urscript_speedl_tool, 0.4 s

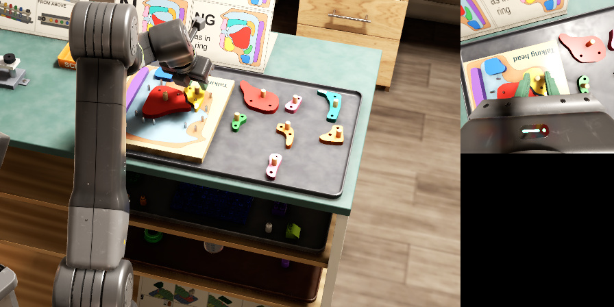R -55 1098 1398, 21 86 46, 92 -1 -40, 30. Base. Camera 1168, 2 69 72, 100 -2 0

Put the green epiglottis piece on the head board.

speedl(in_tool([-0.013, 0.148, -0.047, -0.06, 0.01, 0.13]), a=5)
rq_move(187)
set_base([0.000, 0.000, 0.000])
